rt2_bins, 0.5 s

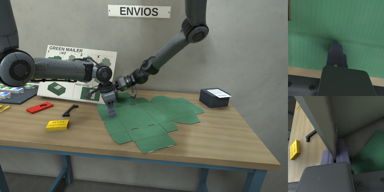R 446 -64 64, 22 88 -43, 74 -43 -51, 8. L 281 -57 17, 1 -17 -99, -100 -3 -1, 0. Base. Camera -491 109 435, 85 -36 -38, -38 -92 3

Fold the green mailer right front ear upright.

0 138 130 128 128 128 140 254 128 128 128 128 128 128 252 128 128 128
